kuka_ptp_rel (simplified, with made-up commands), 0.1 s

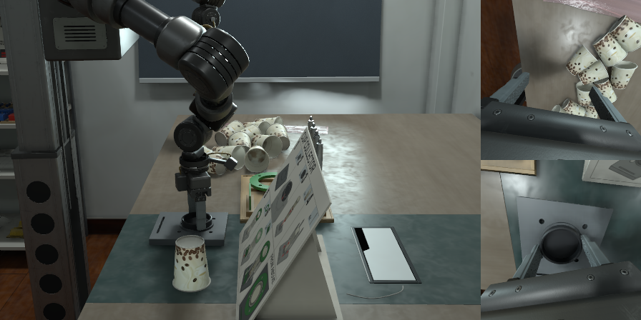R joints 66 39 -124 119 -52 -39 -33, 296 -269 37, 0 0 -100, 26 -97 0, 71. L joints 71 74 -86 134 -83 -14 46, 320 419 221, 0 0 -100, 97 -23 0, 110. Torso joints 844. Base. Camera 352 -1556 625, 4 94 -33, 100 -4 -1

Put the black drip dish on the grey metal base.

R: PTP_REL {A1 -0.17, A2 -0.02, A3 0.00, A4 -0.24, A5 0.22, A6 -0.02, A7 -0.27}
R: GRIP(68.4)
